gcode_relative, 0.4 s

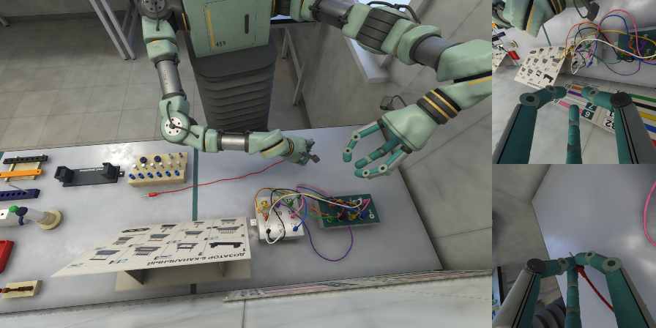R 490 168 80, -13 69 -71, 12 -70 -70, 3, tips 0 -5 141, 11 3 143, -11 3 143. L 677 139 349, 11 -60 -79, -14 78 -61, 27, tips 0 21 146, 19 -11 147, -19 -11 146. Base. Camera 819 -153 777, -44 12 -89, 28 96 0

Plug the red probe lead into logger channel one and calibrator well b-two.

T1 G91 G1 X14.6 Y93.1 Z-18.5 A-0.1 B0.0 C-8.5 S7.7
T1 M100 (thumb) 0.0 -0.2 0.9
T1 M100 (index) -1.1 0.0 -1.0
T1 M100 (middle) 0.5 0.0 -0.9
T2 G91 G1 X-0.1 Y0.6 Z0.0 A-0.1 B0.0 C0.0 S27.5
